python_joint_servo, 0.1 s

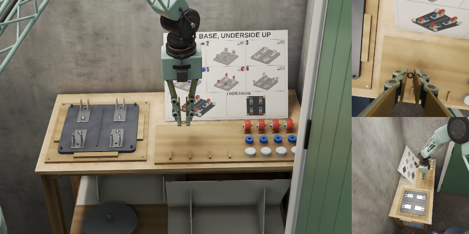R joints 48 43 105 -1 32 -47, 545 -572 101, 0 -1 -100, 1 -100 1, 15. Torso joints 145. Base. Camera -916 -568 1145, 81 1 -58, 0 -100 -2
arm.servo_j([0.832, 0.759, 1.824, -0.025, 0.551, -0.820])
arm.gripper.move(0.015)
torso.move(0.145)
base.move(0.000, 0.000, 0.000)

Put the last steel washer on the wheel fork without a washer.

arm.servo_j([0.767, 0.746, 1.859, 0.002, 0.539, -0.777])
arm.gripper.move(0.012)
